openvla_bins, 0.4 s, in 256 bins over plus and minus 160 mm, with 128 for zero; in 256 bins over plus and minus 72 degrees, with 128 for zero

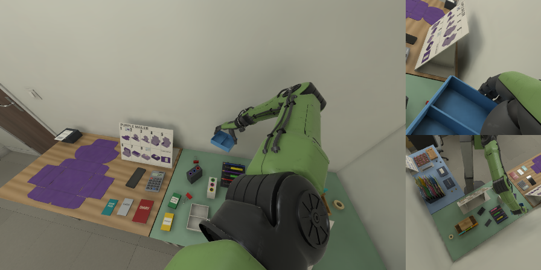R 137 20 838, -4 76 65, -81 -41 42, 96, tips 17 -25 117, 22 116 118, 5 115 121, -12 115 118. Base. Head -49 46. Camera 913, 0 -70 -72

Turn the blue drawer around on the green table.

163 178 140 125 148 148 255 128 128 128 128 128 128 128 128 128 128 128 128 128 128 128 128 128
